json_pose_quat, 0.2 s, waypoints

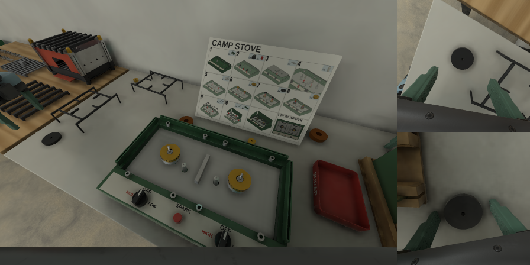R 463 -680 873, 0 -1 -100, 99 -14 0, 82. L 552 560 981, 0 0 -100, 99 -16 0, 82. Base. Head 0 49. Camera 187 0 1318, 65 0 -76, 0 -100 0
{"right": {"position": [0.463, -0.680, 0.873], "rotation": [0.003, 0.757, 0.654, -0.002], "gripper": 0.082}, "left": {"position": [0.552, 0.560, 0.981], "rotation": [0.002, 0.761, 0.649, 0.001], "gripper": 0.082}, "base": [0.000, 0.000, 0.000], "head": [0.001, 0.857]}

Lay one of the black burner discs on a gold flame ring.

{"right": {"position": [0.463, -0.680, 0.874], "rotation": [0.000, 0.756, 0.655, -0.005], "gripper": 0.032}, "base": [0.000, -0.001, 0.001], "head": [0.003, 0.856]}
